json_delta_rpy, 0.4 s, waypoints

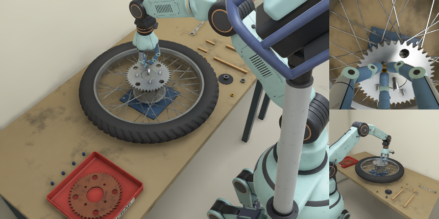R 586 24 156, 0 -1 -100, -98 20 0, 9, tips 0 -12 147, 11 7 146, -11 7 146. Base. Camera -168 777 1083, 44 -49 -75, -76 -66 -1

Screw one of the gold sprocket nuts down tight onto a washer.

{"arm": {"position": {"x": -0.1, "y": -0.2, "z": -1.8}, "rotation": {"roll": -0.1, "pitch": 0.1, "yaw": -0.5}, "grip": 0.00, "thumb": {"thumb_x": 0.0, "thumb_y": 3.0, "thumb_z": -2.0}, "index": {"index_x": -3.0, "index_y": -1.3, "index_z": -1.1}, "middle": {"middle_x": 3.5, "middle_y": -2.8, "middle_z": -2.1}}, "base": {"forward": 0.1, "left": 0.1, "turn_left": 0.0}}
